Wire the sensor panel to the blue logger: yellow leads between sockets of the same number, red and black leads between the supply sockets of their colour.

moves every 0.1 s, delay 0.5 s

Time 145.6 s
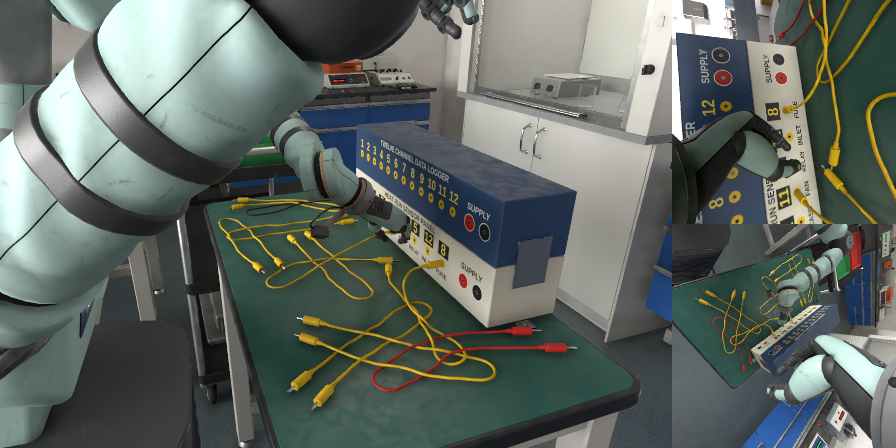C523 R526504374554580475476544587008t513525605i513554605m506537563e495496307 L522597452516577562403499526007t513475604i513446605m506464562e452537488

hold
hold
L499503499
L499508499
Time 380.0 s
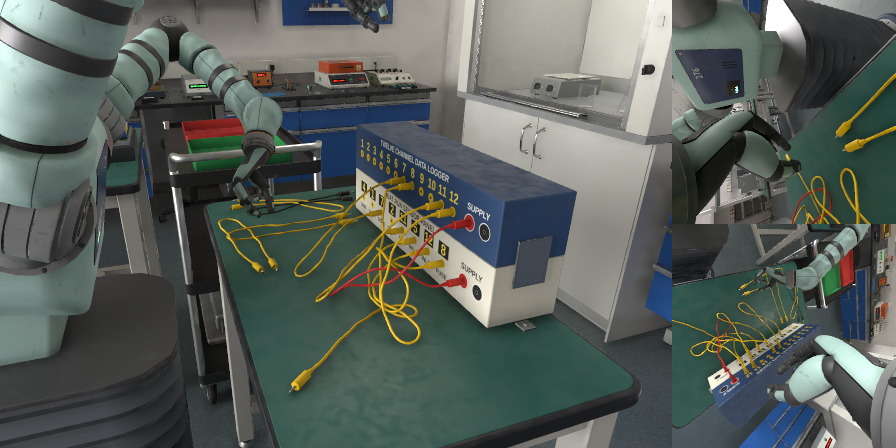C523 R510504422556580480469543585009t513524604i513554605m505537563e458475352 L462588463547577457568499573008t512476604i513446605m506463562e407515530

L499500499
L500499499501500500500
hold
hold
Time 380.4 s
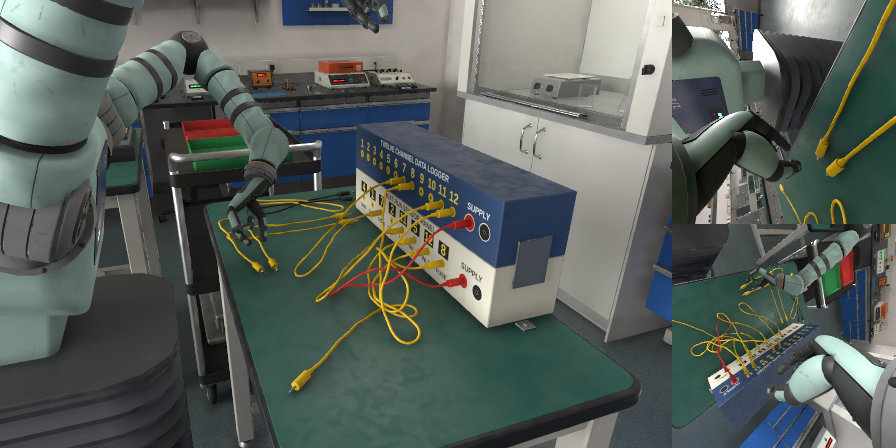C523 R510504422556580480469543585009t513524604i513554605m505537563e458475352 L457601462538576448582499558008t512476604i513446605m506463562e415521530

L499501499
L499506499
L499511499
L500514499500499500500
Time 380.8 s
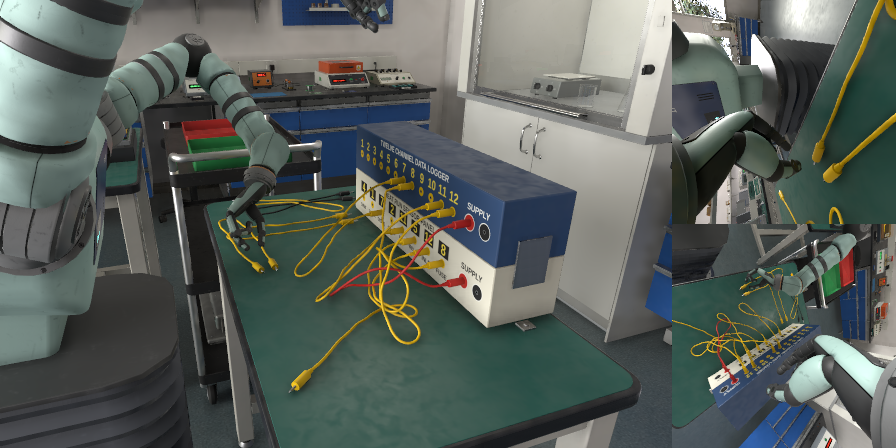C523 R510504422556580480469543585009t513524604i513554605m505537563e458475352 L457603461537576447583499556008t512476604i513446605m506463562e416522530

L500511499
L499507499
L499503499
hold
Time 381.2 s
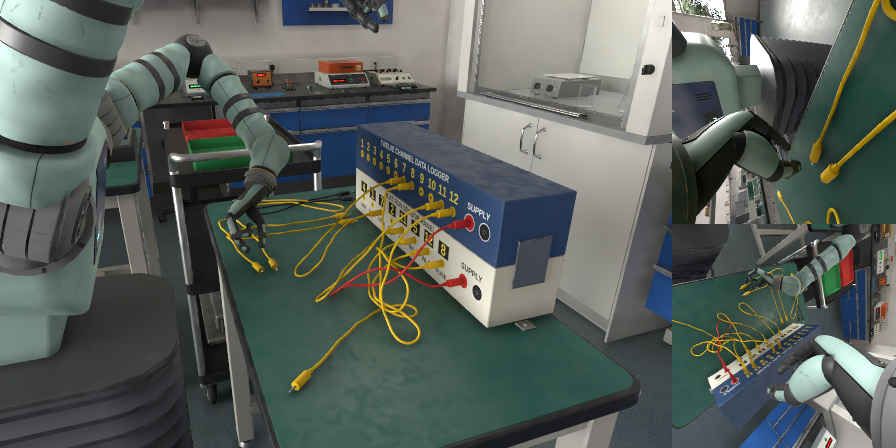C523 R510504422556580480469543585009t513524604i513554605m505537563e458475352 L457605461537576447583498556008t512476604i513446605m506463562e417523530

hold
L500501500
L500504500
L499506499
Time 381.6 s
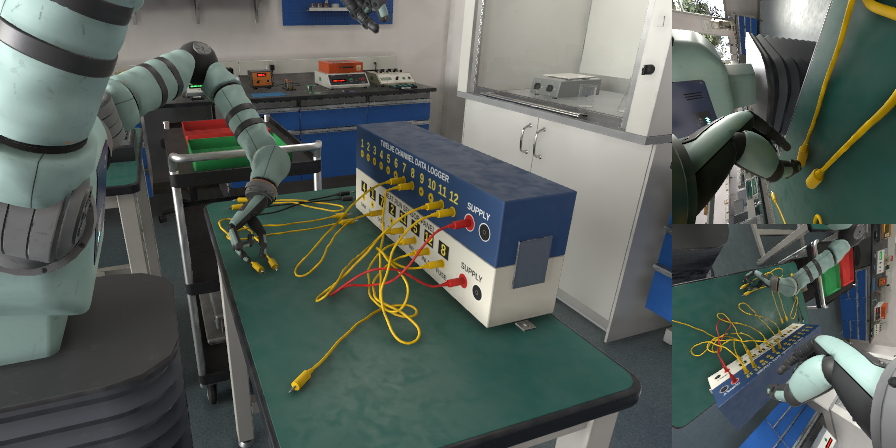C523 R510504422556580480469543585009t513524604i513554605m505537563e458475352 L457610461537576447583499556008t512476604i513446605m506463562e419526530

L499506499
L499505499501499500500
L499503499
hold
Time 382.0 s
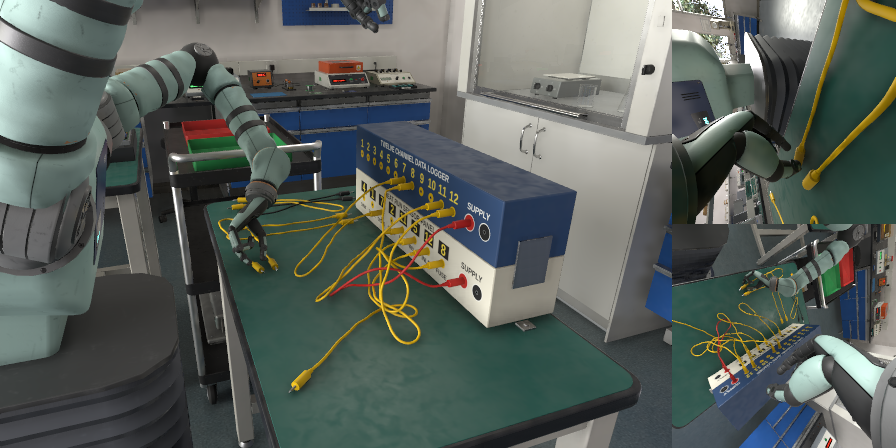C523 R510504422556580480469543585009t513524604i513554605m505537563e458475352 L457611461537576447583499556008t512476604i513446605m506463562e419527530

hold
hold
Lt500498500i500501500
Lt500495500i500503500
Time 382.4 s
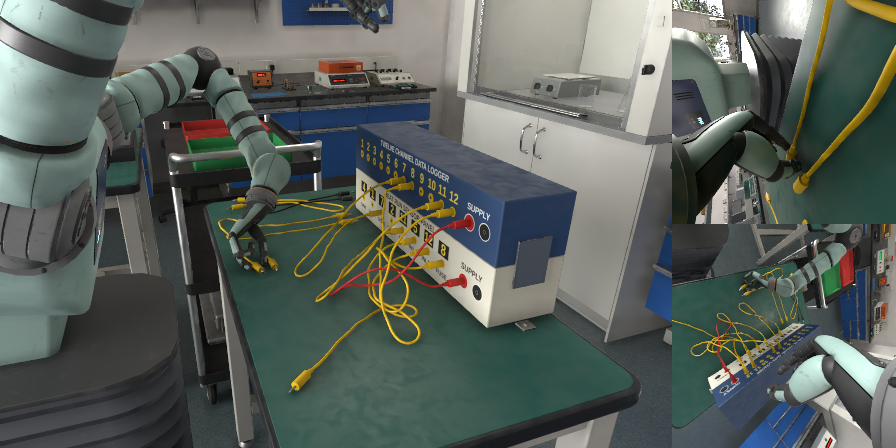C523 R510504422556580480469543585009t513524604i513554605m505537563e458475352 L457614461537577448582498557008t512476604i513446605m506463562e421529530

hold
Lt500495500i500504500
Lt500496500i500505500
Lt501500500i500502500
Lt501494498i501506498m500500499
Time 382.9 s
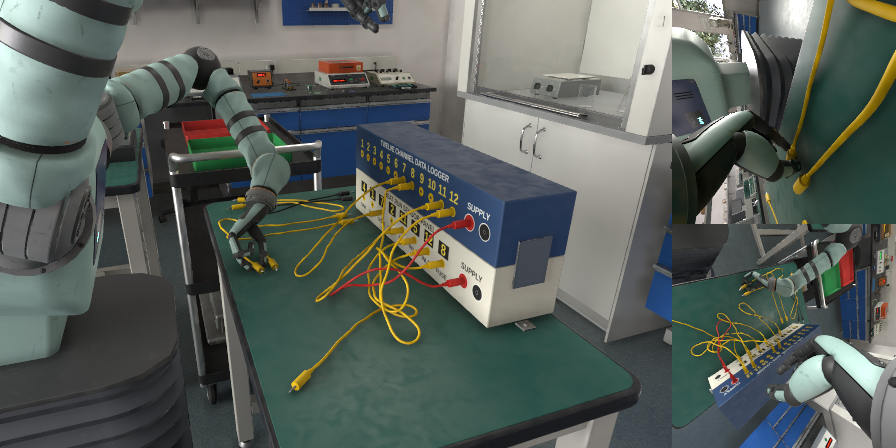C523 R510504422556580480469543585009t513524604i513554605m505537563e458475352 L457614461537577448582498557007t512475604i513447605m506463562e421529530

Lt501488495i502512495m500500497
Lt502484494i503517493
Lt502486495m500500497
Li503516494m500500497
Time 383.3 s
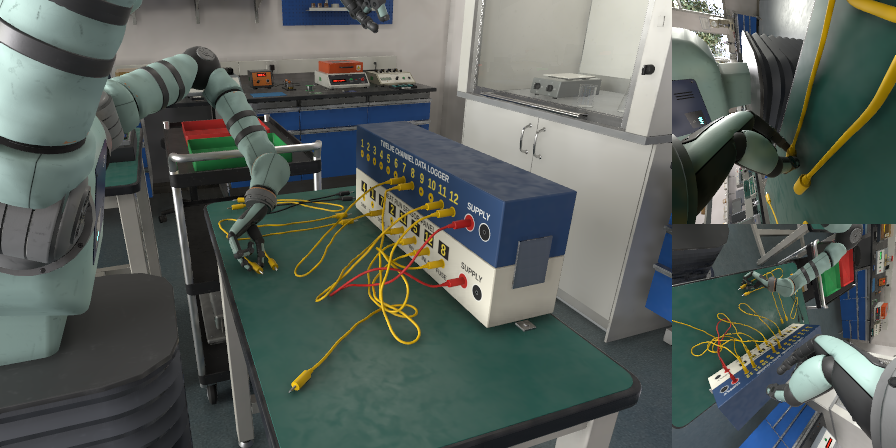C523 R510504422556580480469543585009t513524604i513554605m505537563e458475352 L457614461537577448582499557003t512471605i513448606m506463562e421529530

hold
Lm500500497
L500500500t501487495
L500496500e502496498
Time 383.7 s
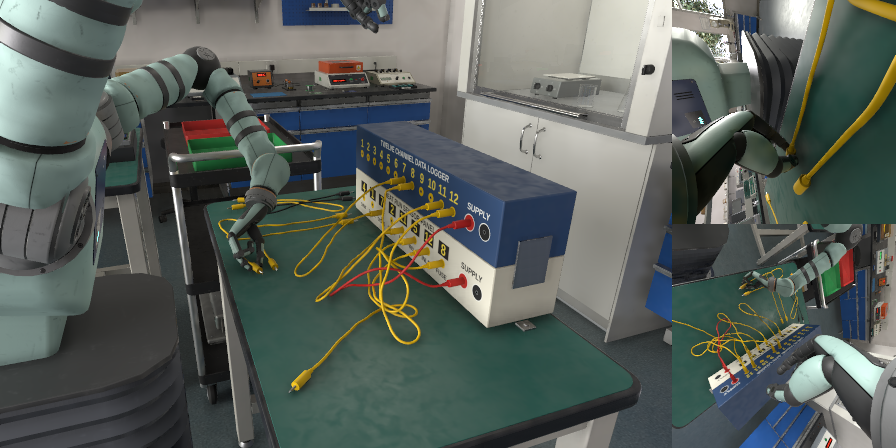C523 R510504422556580480469543585009t513524604i513554605m505537563e458475352 L457614461537577448582499557000t513468604i513448605m506463560e421529530

L500492500m500500498
L500484499t501489496i502514495m500500498
L500478500t501494498i501509497m500500498
L501477502500496500500t501496499i501507498m500499498
L504479503500492500500
L508483507499489500500
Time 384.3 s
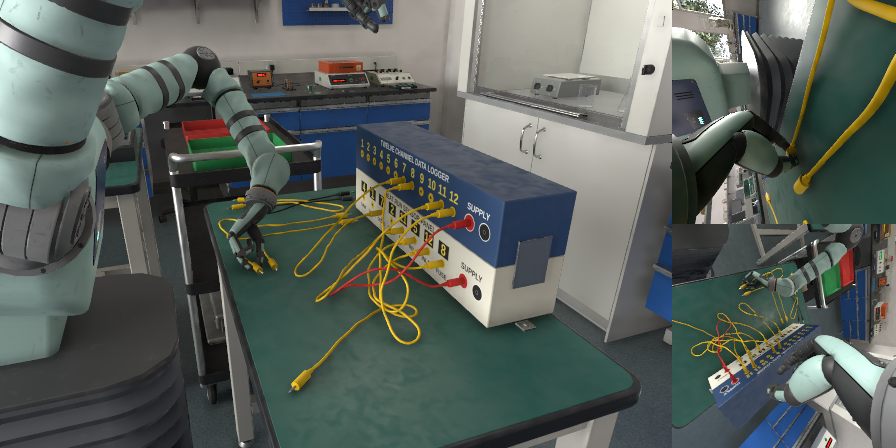C523 R510504422556580480469543585009t513524604i513554605m505537563e458475352 L457614461538577448582498557000t513468604i513449605m506463556e421528529

L511487510499485500500t500494498
L512490511499483501500
L513491511499482501500
L515493511500481500500
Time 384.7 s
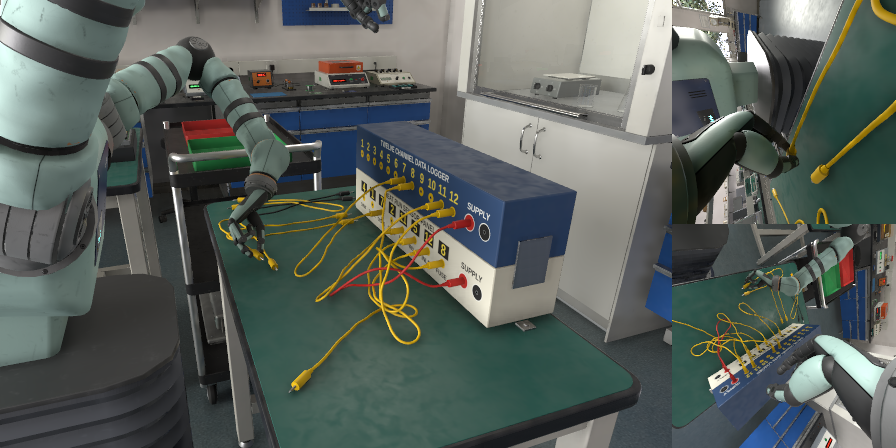C523 R510504422556580480469543585009t513524604i513554605m505537563e458475352 L457606462539577449581498559001t513470604i513449605m506462553e417523530

L516494510500481500500
L517494511500482500500
L518495511500482500500
L518496511499481500500
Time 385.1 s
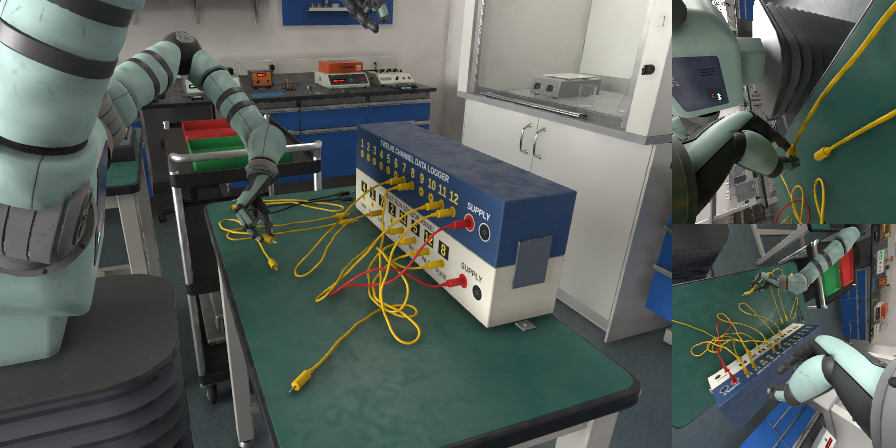C523 R510504422556580480469543585009t513524604i513554605m505537563e458475352 L462600467548577458566499575002t513470604i514449605m506462553e410521532

L518495510499481500500t501493498m500501501
L519495509500482499500t501491497i501509497
L521496509500482499500t501489497i501510497
L523498508499481500500t502488496i502512496m500500499
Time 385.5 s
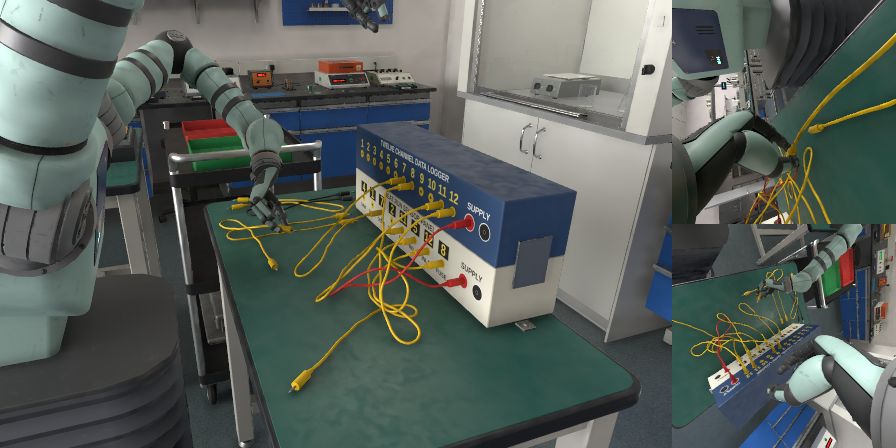C523 R510504422556580480469543585009t513524604i513554605m505537563e458475352 L470598472558577473542500591002t513470604i514449605m506462553e405521533

L524498506499481500500t502486495i502513495
L524498506500482499500t502485494i502515494
L525499505500483499500
L526502504499485500500
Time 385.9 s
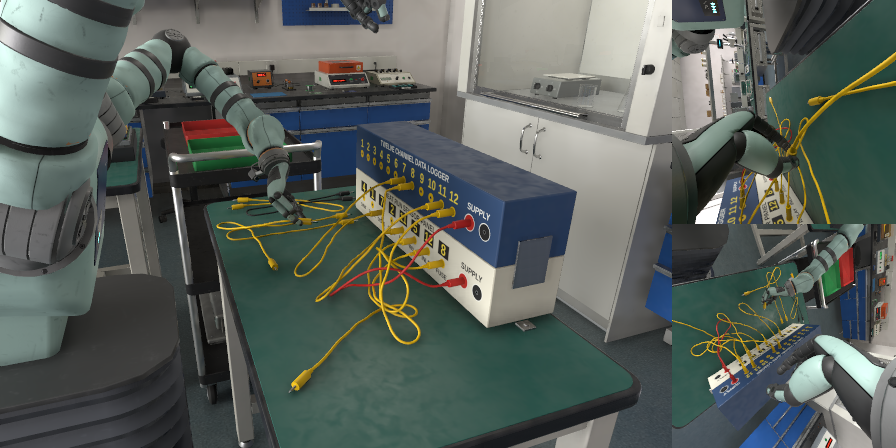C523 R510504422556580480469543585009t513524604i513554605m505537563e458475352 L479597478563577489515501599001t513470604i514449605m506463553e405520533

L528505504499488500500
L528507503499491499500
L526509503500495499500
L523509504500498499500
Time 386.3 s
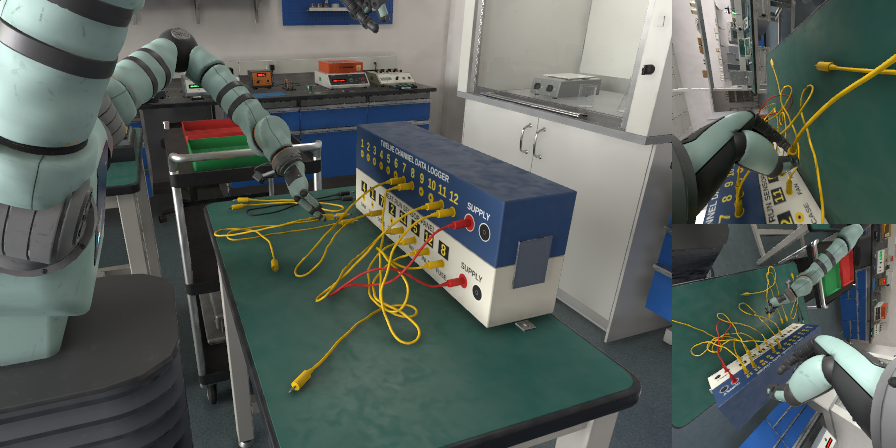C523 R510504422556580480469543585009t513524604i513554605m505537563e458475352 L490596482564577506487503599001t513469604i513450605m506463552e409519531

L518507504500499499500
L512504503
L507502501t501488496i502512496
L503500500t501493498i501507498
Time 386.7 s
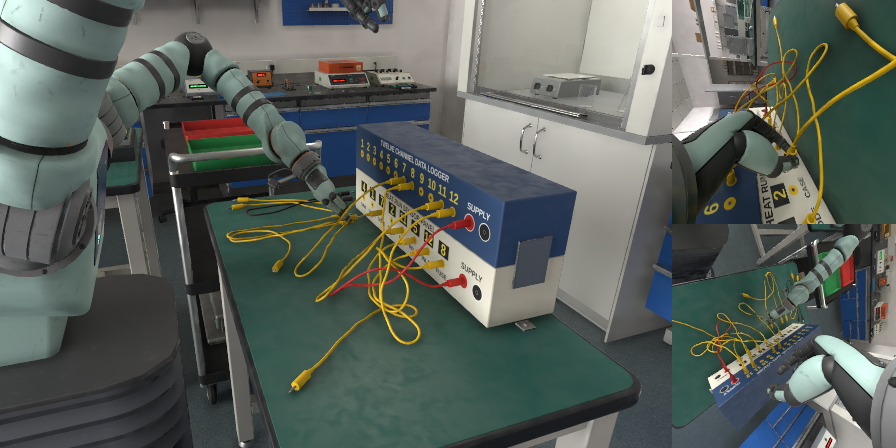C523 R510504422556580480469543585009t513524604i513554605m505537563e458475352 L503599484561577517468505595001t513469604i513450605m506463552e418522529

Lt501495498i501506498
Lt501494498m500500501
hold
hold
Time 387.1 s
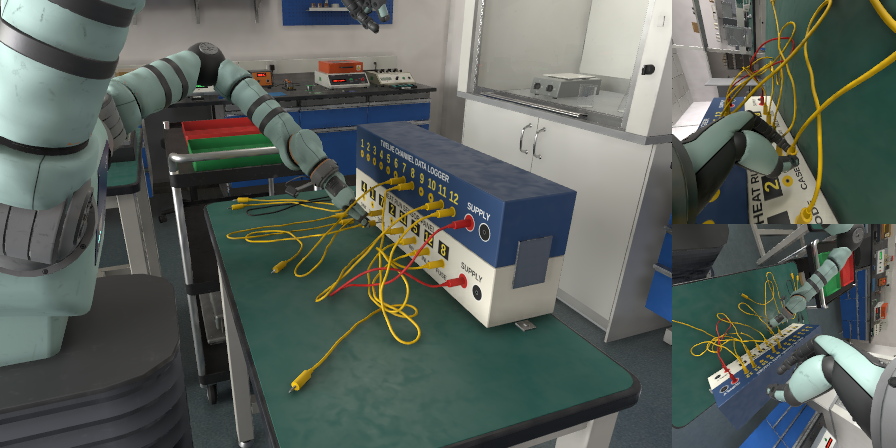C523 R510504422556580480469543585009t513524604i513554605m505537563e458475352 L511603486562577518466505594001t513469604i513450605m506463552e424527527

L501498501500499500500
L504498502
L507498502500499501500
L508497503
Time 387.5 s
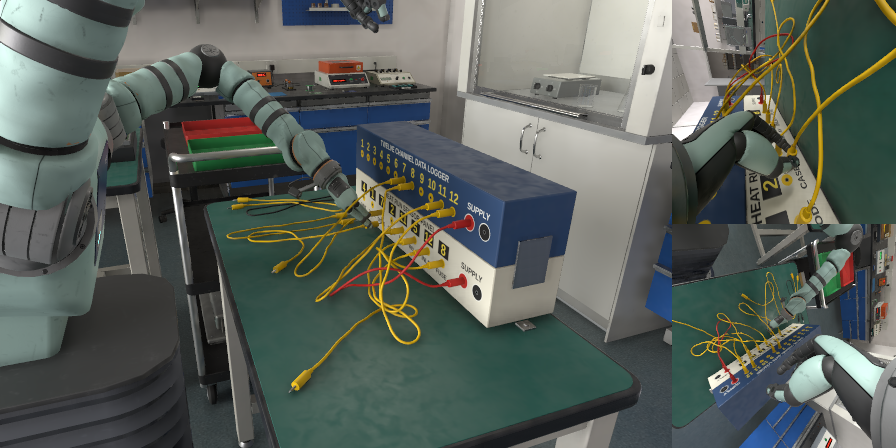C523 R510504422556580480469543585009t513524604i513554605m505537563e458475352 L512603486562576518466505594002t513470604i513449605m506463553e425527527

L508497503
L507498502
L504499501
L503498501
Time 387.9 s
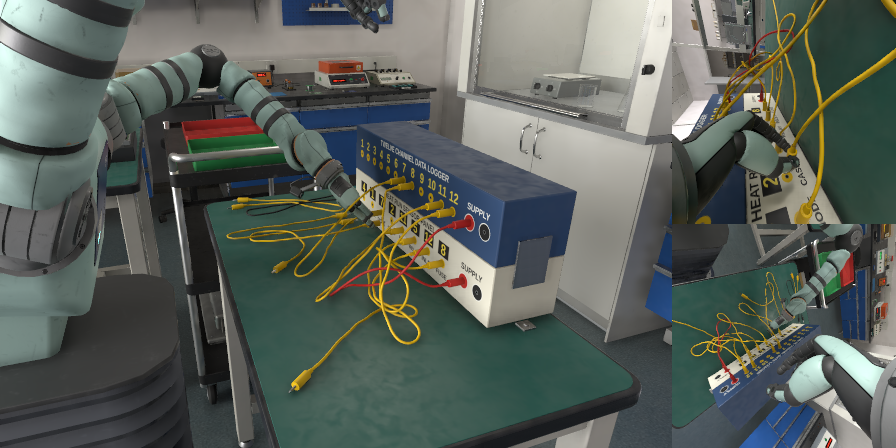C523 R510504422556580480469543585009t513524604i513554605m505537563e458475352 L514603487561577519465505594002t513470604i513449605m506463553e425527527

hold
hold
L500499499t500491498i501507498
Lt500493498i501506498
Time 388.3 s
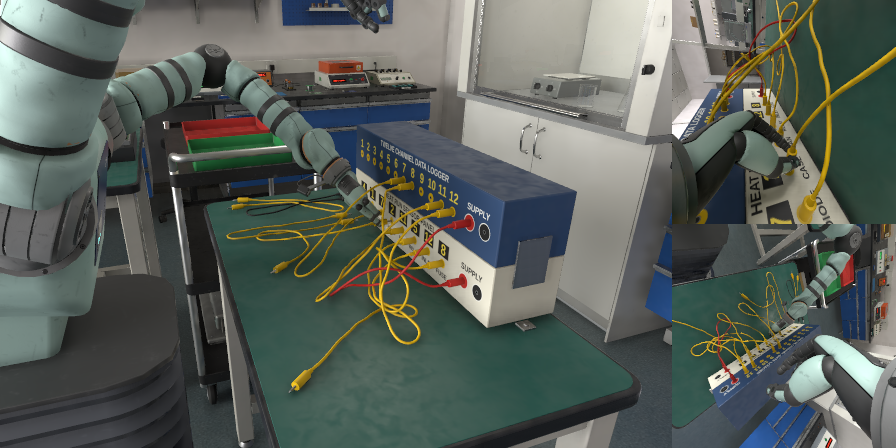C523 R510504422556580480469543585009t513524604i513554605m505537563e458475352 L517603489561577519465505594002t513470604i513449605m506463553e428527525

hold
Lt500491497i501508498
L500498500t500489496i501510497
L502499501t500488496i502512496m500500499
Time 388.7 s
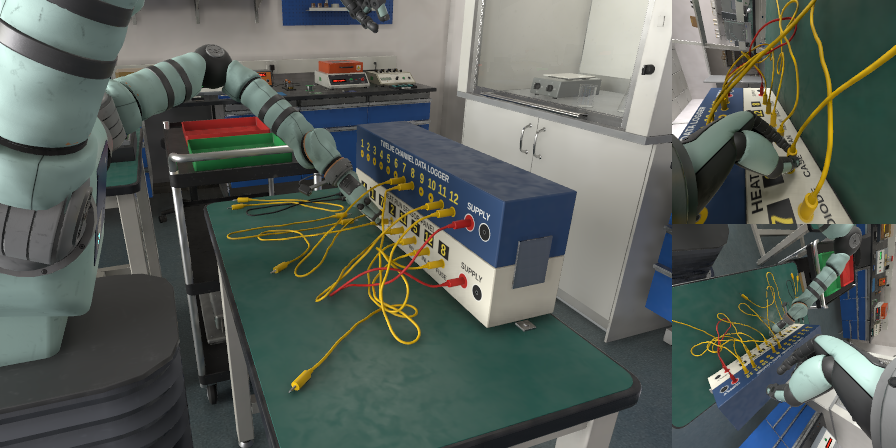C523 R510504422556580480469543585009t513524604i513554605m505537563e458475352 L518603489561577519465505594002t513470604i513449605m506463553e428527525

L504499501t500487495i502514495
L505499502t501485494i503515494
L504499502
L504499502
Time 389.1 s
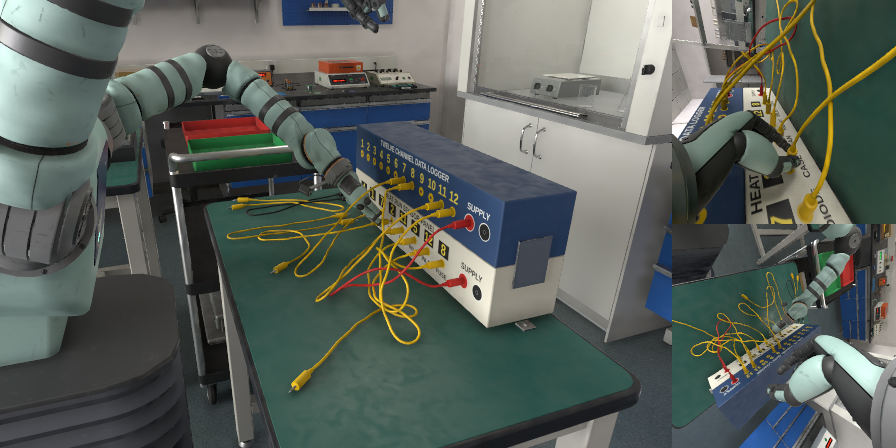C523 R510504422556580480469543585009t513524604i513554605m505537563e458475352 L518603489561577519465505594001t513470604i513449605m506463553e428528525

L504499502t500486495
hold
hold
Lt499486495i501514495
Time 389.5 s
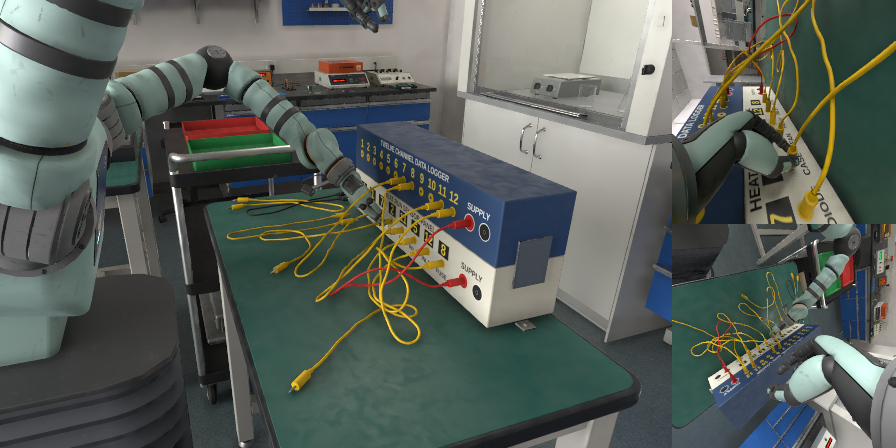C523 R510504422556580480469543585009t513524604i513554605m505537563e458475352 L519603489561577519465505594000t514469604i514450605m506463552e429528524

L500499499t499493498i500507498
L498499498t500501500i501500500
Li501499500
L499498499t501501500i501498500
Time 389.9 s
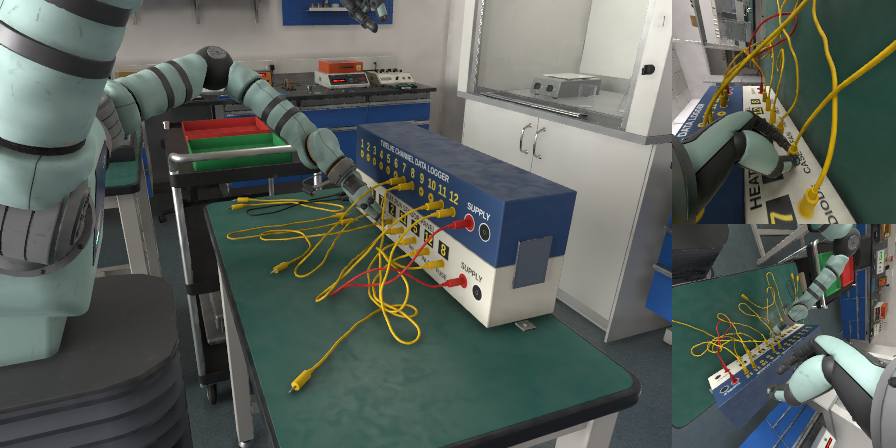C523 R510504421556580480469543585009t513524604i513554605m505537563e458475352 L520603490561577519465505594001t514469604i515450605m506463552e430528524

Lt501502500i500498500
Lt500503500i500497500
L497499498500498500500
L495499497500496499500t499504500i499499500m500501503
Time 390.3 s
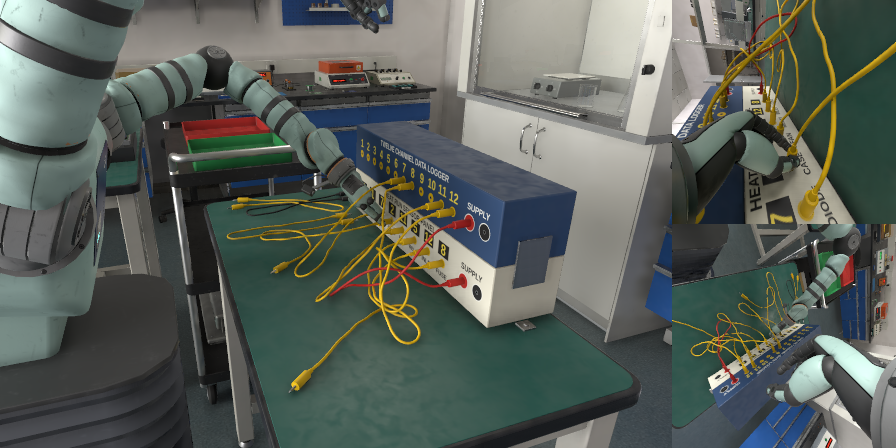C523 R510504422556580480469543585009t513524604i513554605m505537563e458475352 L519603489561577519465505594003t514471604i515449605m506463552e429528524

L494499496500495498500m500501506
L493500495500495498500i498499500m499501507
L494500496501495498500
L495499497501496499500t499501500m500500504
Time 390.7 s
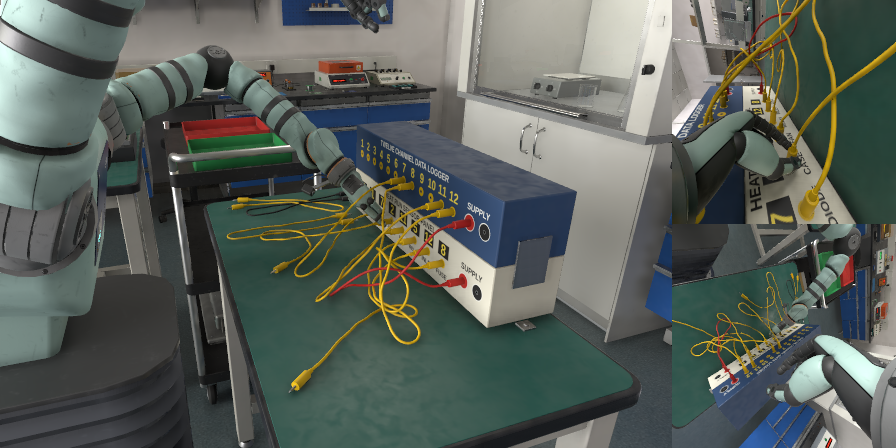C523 R510504422556580480469543585009t513524604i513554605m505537563e458475352 L519603489561577519464505593006t514473604i515446605m506463552e429528524

Lm500500502
Lm500500502
L499499499m500499501
Lm500499501
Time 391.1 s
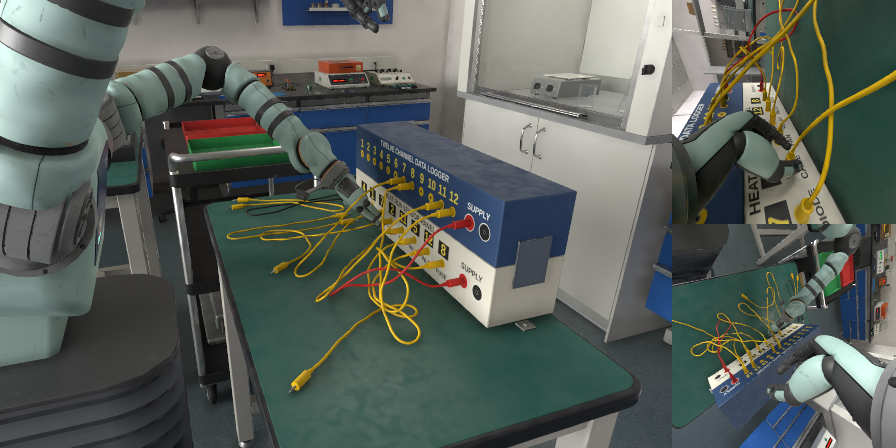C523 R510504422556580480469543585009t513524604i513554605m505537563e458475352 L517603488561576524458505590009t514476604i513445605m505464559e428528525

Lt500497500i500502500
Lt500495500i500504500
Li500504500
Lt500496500i500505500
Lt500496500i501505500
Lt500496500i501505500
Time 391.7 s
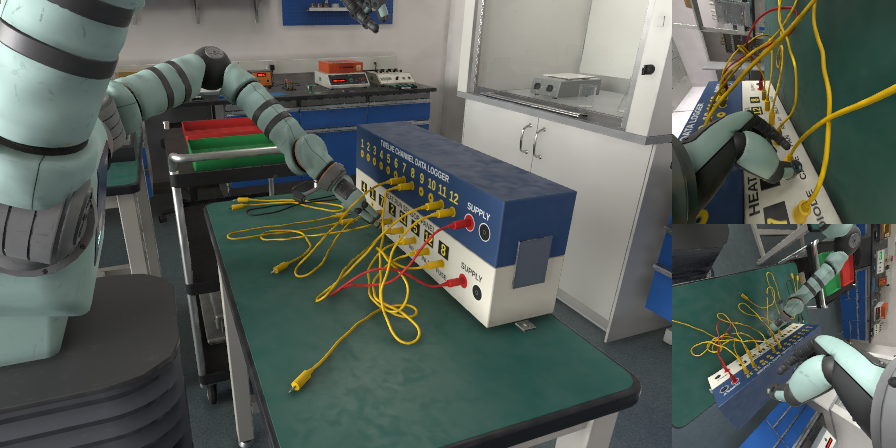C523 R510504422556580480469543585009t513524604i513554605m505537563e458475352 L516604488561575526456505589011t513477604i513444605m505464562e427528526

Lt500496500i501505500
Lt499496500i500505500
Lt500501500
Lt500495498i500505498
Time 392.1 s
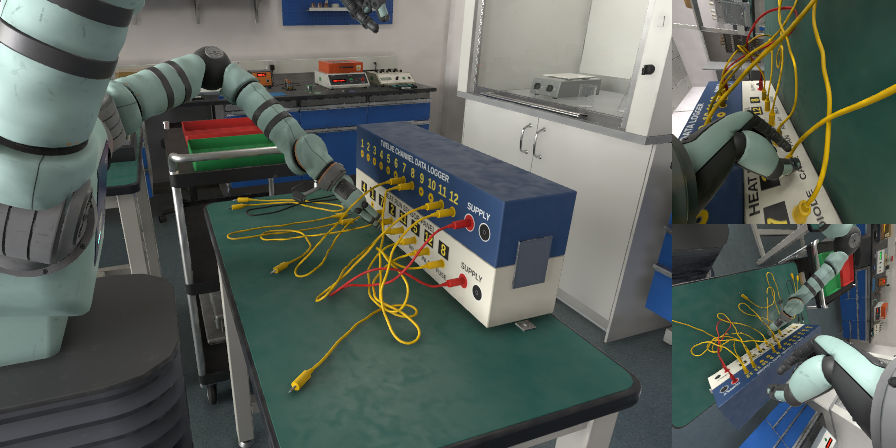C523 R510504422556580480469543585009t513524604i513554605m505537563e458475352 L516604488561575526456505589004t513472604i513448605m505463562e427528526

Lt501490497i502510497m500500498
Lt501488496i502511496m500500497
hold
Lt501489497m500500497
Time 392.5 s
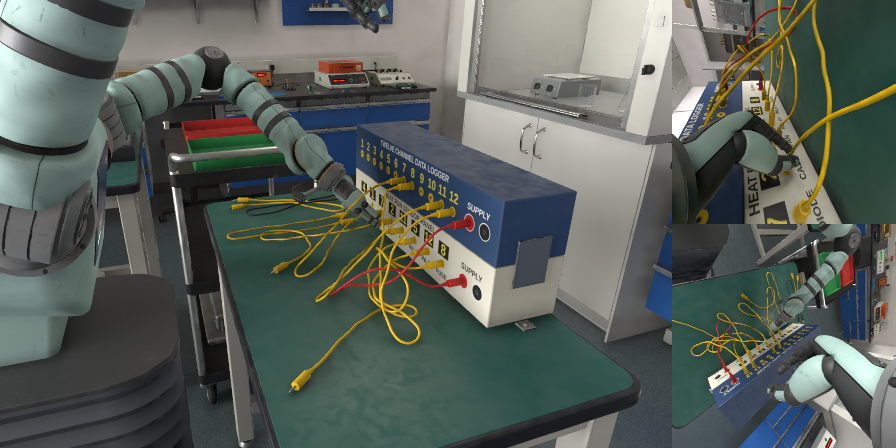C523 R510504422556580480469543585009t513524604i513554605m505537563e458475352 L516604488561575526456505589000t513469605i514453606m505463562e427528526

hold
Lm500500497
hold
hold
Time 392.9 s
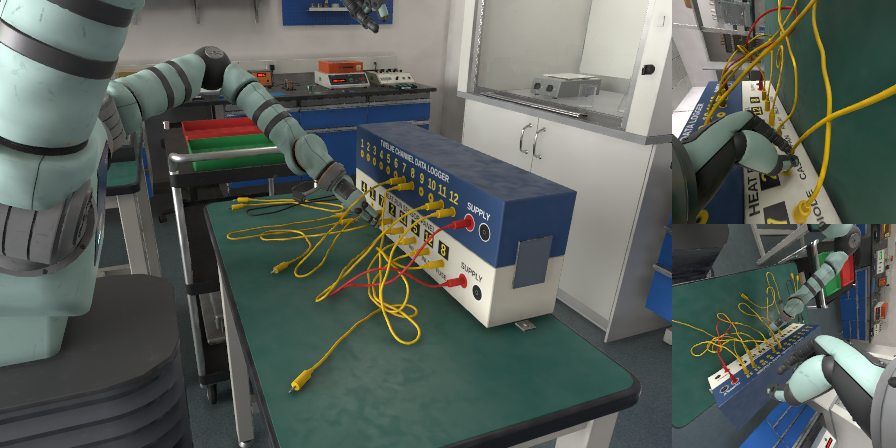C523 R510504422556580480469543585009t513524604i513554605m505537563e458475352 L516604488561575526456505589000t513468604i514455606m505463560e427528526

Lt501488496i502511496m500500498
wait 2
L501498500499499502500m500499498
L503497500499499503500
L505497501i501512495
L507499503500500501500
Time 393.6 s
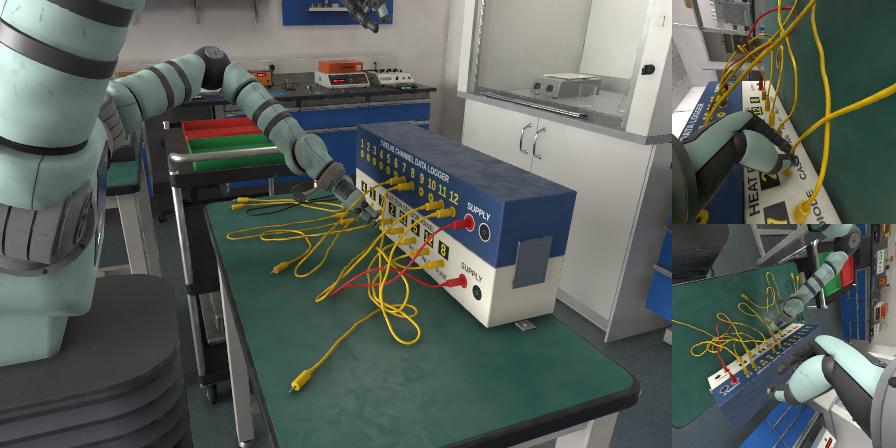C523 R510504422556580480469543585009t513524604i513554605m505537563e458475352 L516604488561575526456505589000t513468605i514455606m505463556e427528526

L508499504
L508499504t500488496
L506497503
hold
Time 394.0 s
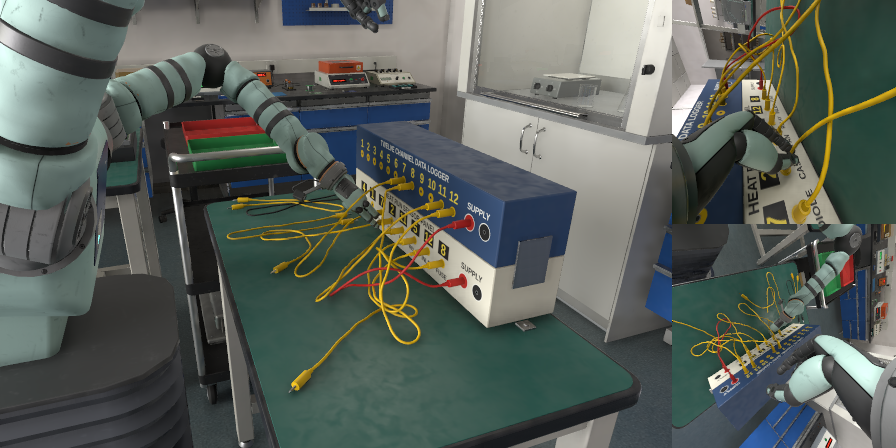C523 R510504422556580480469543585009t513524604i513554605m505537563e458475352 L516603488559577525455505589000t513467605i515455606m505462553e428527524

hold
hold
L502498501t498491497i500506498
L500498499500500500500t498498499i500499500m500501504
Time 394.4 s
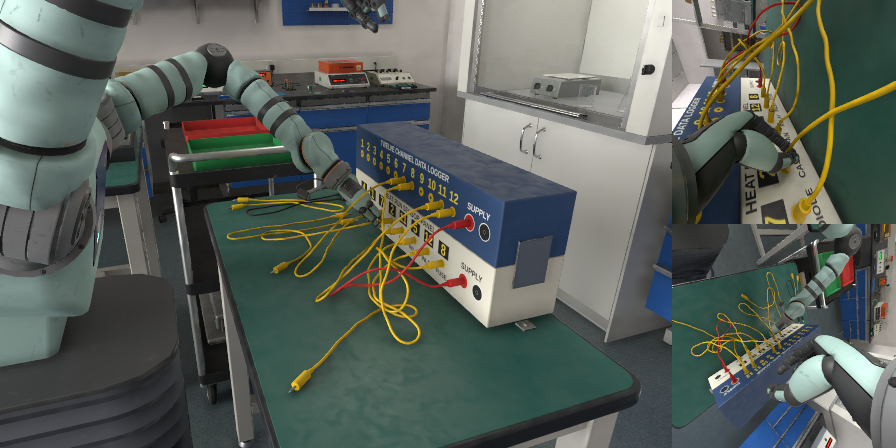C523 R510504422556580480469543585009t513524604i513554605m505537563e458475352 L518604489557578525455505589000t515466604i516459604m505462553e430527523

L500498499t498506500i499491501m500501507
L500498500t498509500i499488501m500500506
Lt498510500i498487501m500500505
Lt498506500i497488501m500500504
L497497497501500499500t499502500i497496500
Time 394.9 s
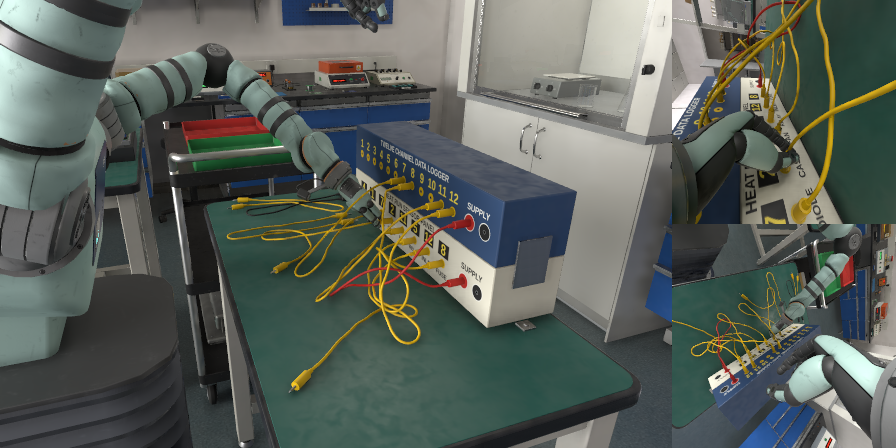C523 R510504422556580480469543585009t513524604i513554605m505537563e458475352 L518604489558578525455505589000t515466604i516459604m505462553e430527523

L495496497501500497500i499500500
L494495497501500497500i500502500
L494496498501500497500i500502500
L496495498
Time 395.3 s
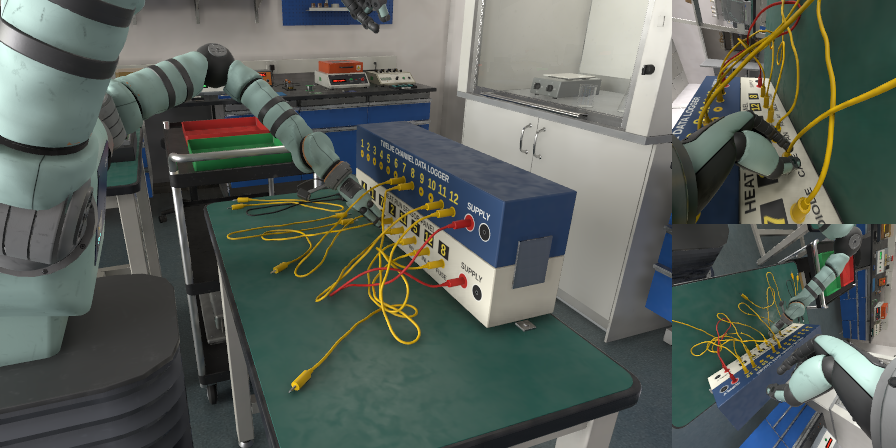C523 R510504422556580480469543585009t513524604i513554605m505537563e458475352 L518604489557578525455505589005t513474604i515448605m505463560e430527523

L496495498
L497492498
L496491498
L496491498
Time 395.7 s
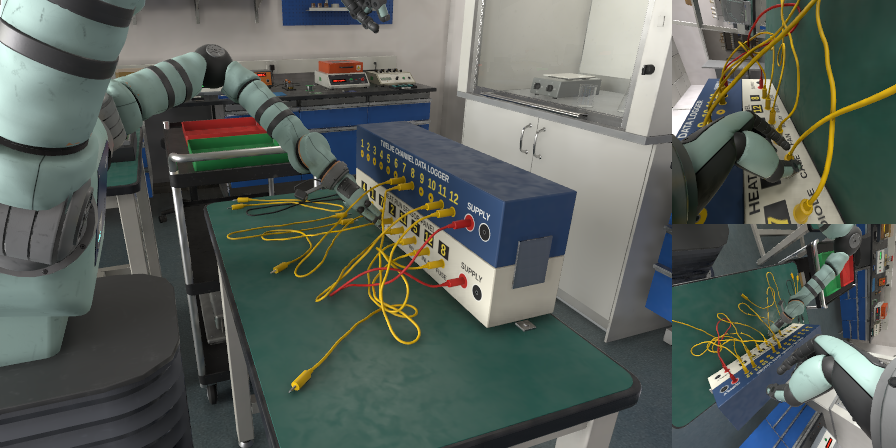C523 R510504422556580480469543585009t513524604i513554605m505537563e458475352 L517603488560576526455505589009t512476604i513445606m505463563e428527525

L497493498
L498496499
hold
hold
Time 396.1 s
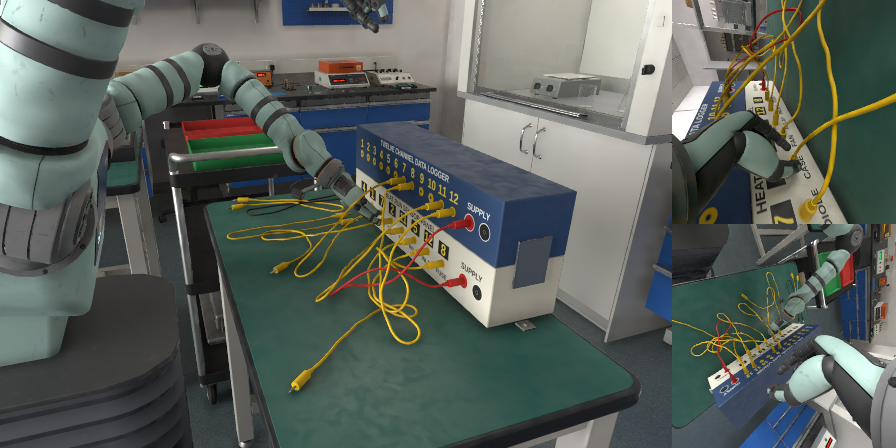C523 R510504422556580480469543585009t513524604i513554605m505537563e458475352 L515601487561575526455505589009t512476604i513446606m505463563e426526526

L502500500500500501500
L505501501
L505504501500500501500
L503507500499500502500
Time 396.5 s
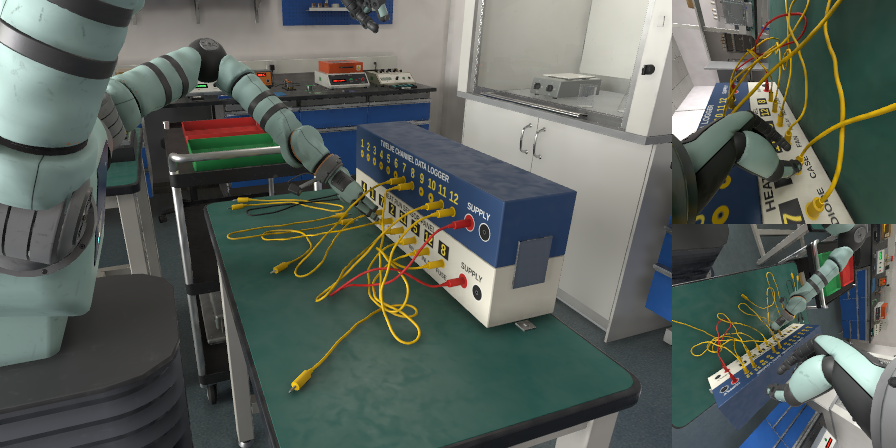C523 R510504422556580480469543585009t513524604i513554605m505537563e458475352 L514599487561575526455505589009t512476604i513446606m505463563e425524525

L502506500
L500504500500500500500
hold
L499499499
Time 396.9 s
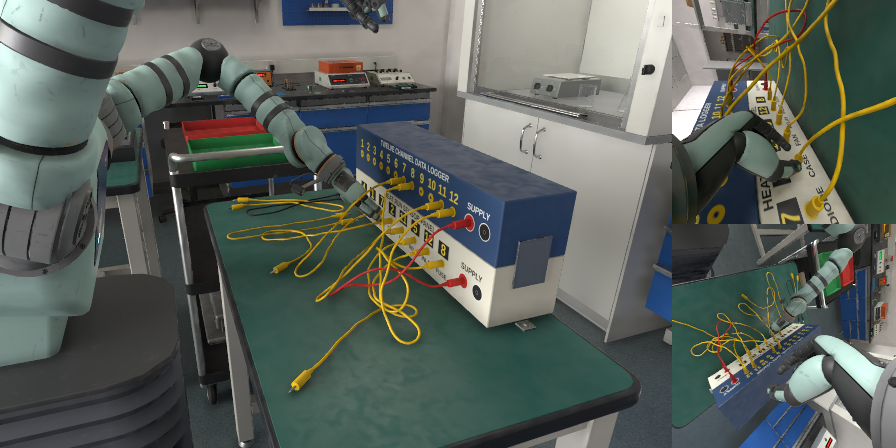C523 R510504422556580480469543585009t513524604i513554605m505537563e458475352 L516600488560576526455505589009t512476604i513446606m505463563e427524525

hold
hold
Lt500497500i500504500
Lt500495500i501506500
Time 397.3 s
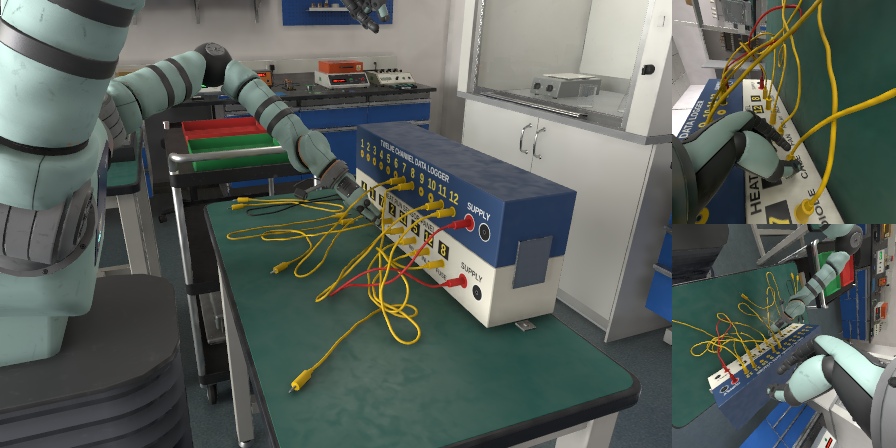C523 R510504422556580480469543585009t513524604i513554605m505537563e458475352 L517603488559577525455505589009t512476604i513446606m505463563e428527524

Li501506500
Lt500495500i501506500
Lt500495500i501506500
Lt500495500i501506499
Lt500498499i500504498
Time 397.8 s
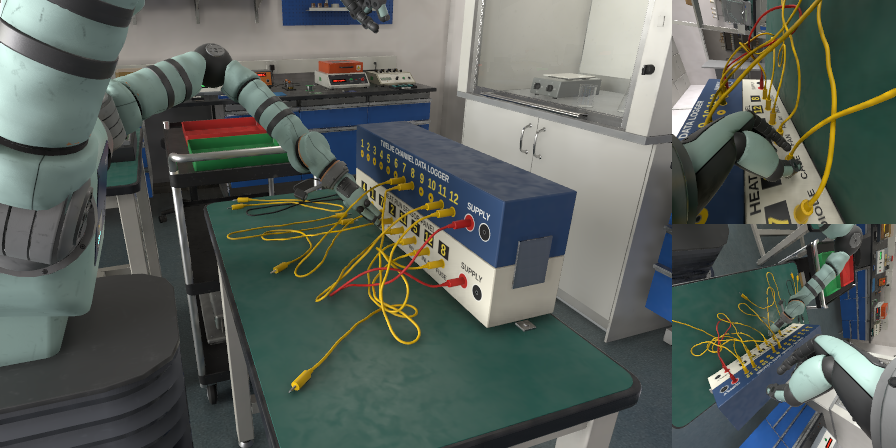C523 R510504422556580480469543585009t513524604i513554605m505537563e458475352 L517603488559577525455505589006t513474604i513447606m505463563e428527524

Lt501492498i501510497m500500498
Lt501487495i502514495m500500497
hold
Lm500500497
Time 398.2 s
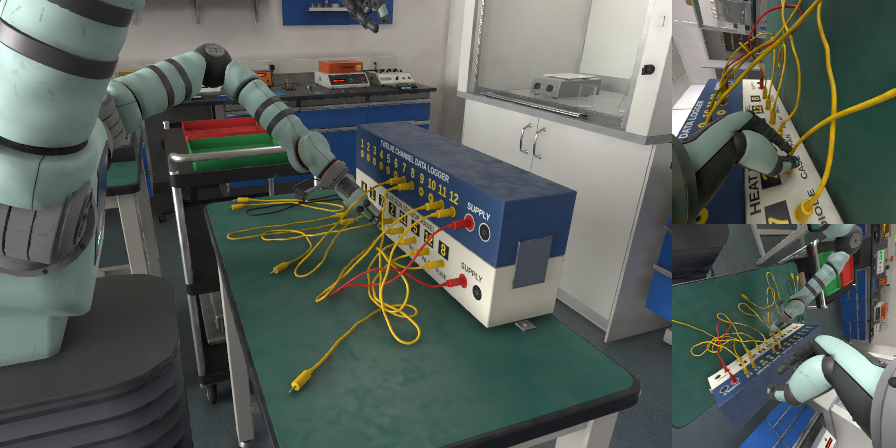C523 R510504422556580480469543585009t513524604i513554605m505537563e458475352 L517603488559577525455505589000t513470605i514453606m505463563e428527524

hold
Lm500500497
hold
hold
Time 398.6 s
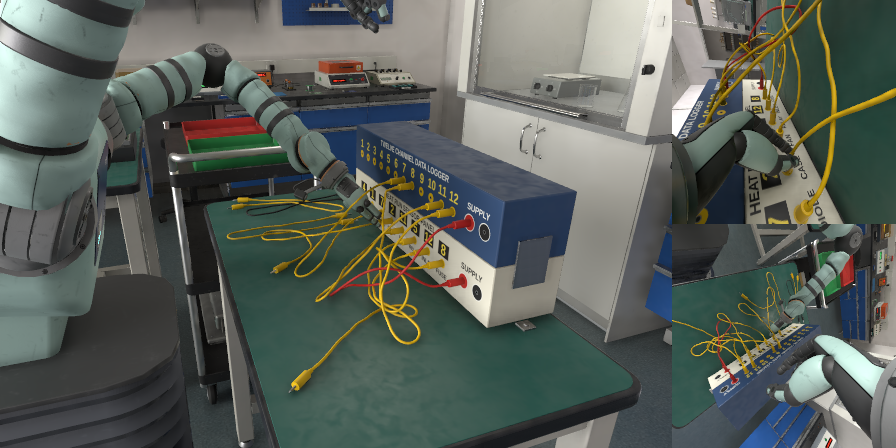C523 R510504422556580480469543585009t513524604i513554605m505537563e458475352 L517603488559577525455505589000t512469605i514455606m505463560e428527524

Lm500500498
hold
L501498500
L502498501m500500498
L504498502
L506499503
L507499504
L507499504
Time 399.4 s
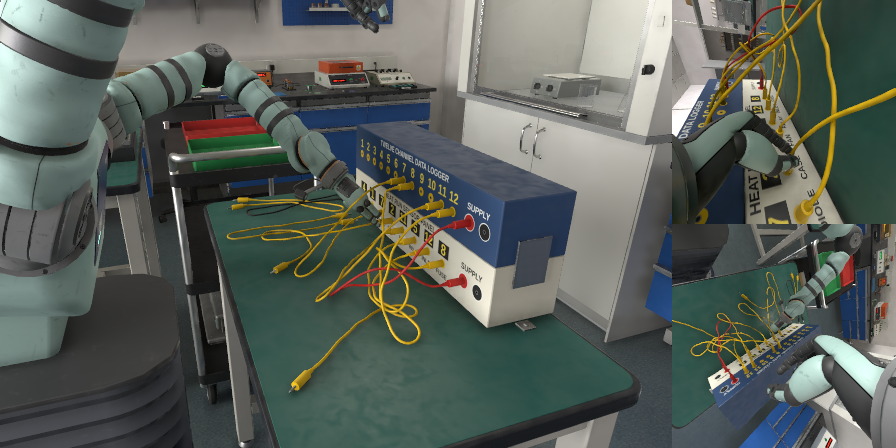C523 R510504422556580480469543585009t513524604i513554605m505537563e458475352 L517603488559577525455505589000t512469605i514456606m505463555e428527524

L506499504
hold
hold
L503499503
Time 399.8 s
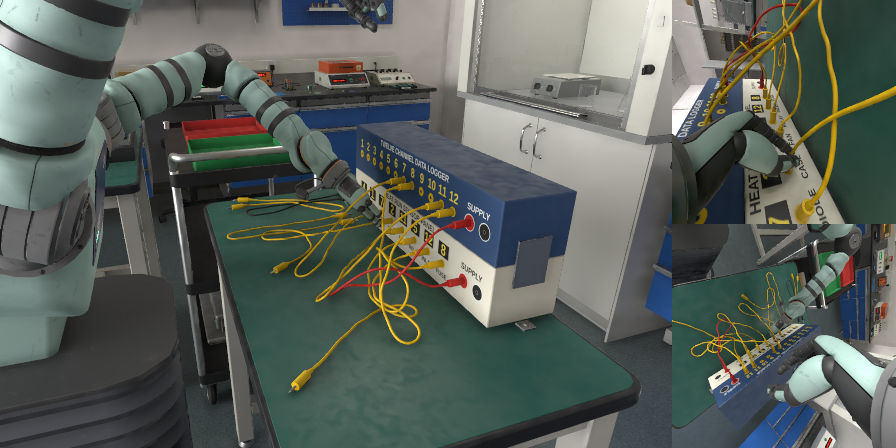C523 R510504421556580480469543585009t513524604i513554605m505537563e458475352 L518603488559577525455505589000t514470605i514456606m505463554e429527524

L500498502
L498498500
L497498499
L497498499
hold
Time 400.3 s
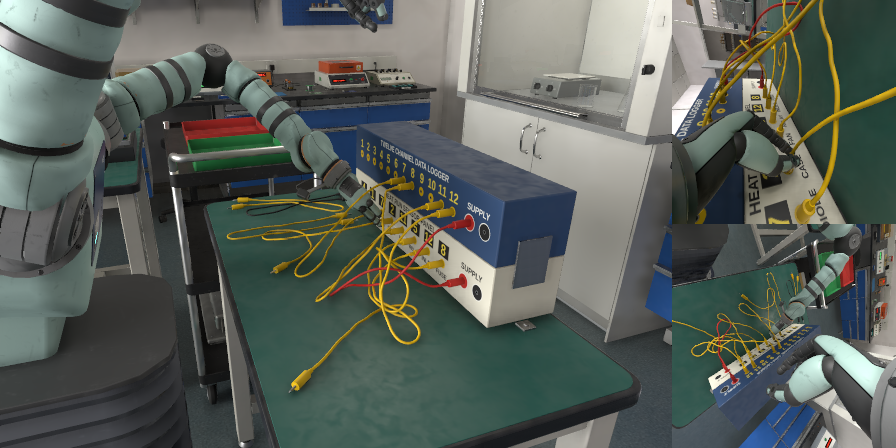C523 R510504421556580480469543585009t513524604i513554605m505537563e458475352 L518603488559577525455505589000t514470605i514457605m505463554e430527524

Lt501489497i502510496m500499499
Lt501492498i501507498
Lt501493498i501506498m500500501
hold
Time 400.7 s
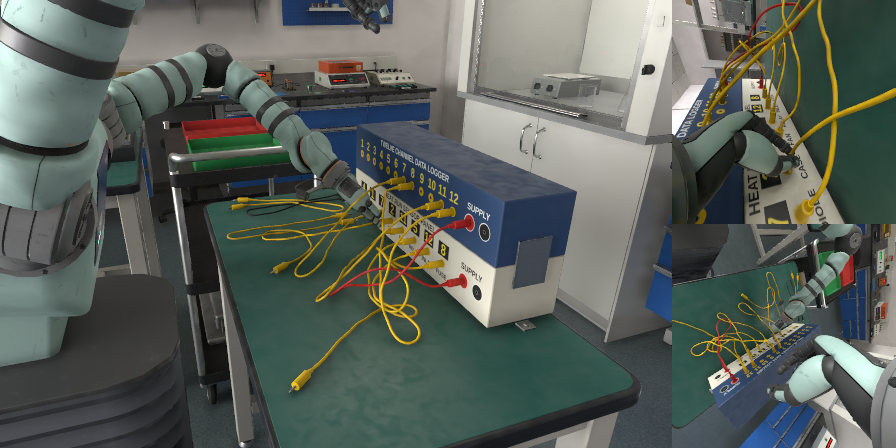C523 R511504422556580480469543585009t513524604i513554605m505537563e458475352 L517603488559577525455505589000t513470605i514456606m505463554e429527524

L498498499m500501502
Lt501492498i501507498m500500502
Lt501490497i501508497m500500501
Lt501489497i501509497
